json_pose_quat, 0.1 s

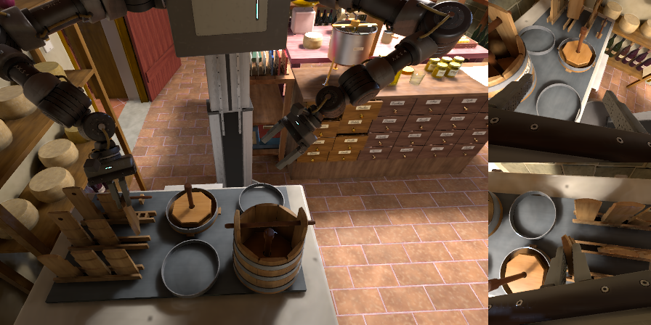R 494 -351 205, 48 11 -87, 22 -98 0, 11. L 416 75 255, 11 -76 -64, -99 -14 0, 110. Base. Camera 973 -92 774, -71 10 -70, 16 99 -1
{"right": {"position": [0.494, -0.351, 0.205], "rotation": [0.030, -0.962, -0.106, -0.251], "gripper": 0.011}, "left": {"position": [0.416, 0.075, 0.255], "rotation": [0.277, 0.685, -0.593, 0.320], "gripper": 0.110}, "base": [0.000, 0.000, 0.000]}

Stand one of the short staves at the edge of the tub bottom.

{"right": {"position": [0.489, -0.346, 0.207], "rotation": [0.008, -0.967, -0.022, -0.252], "gripper": 0.000}}
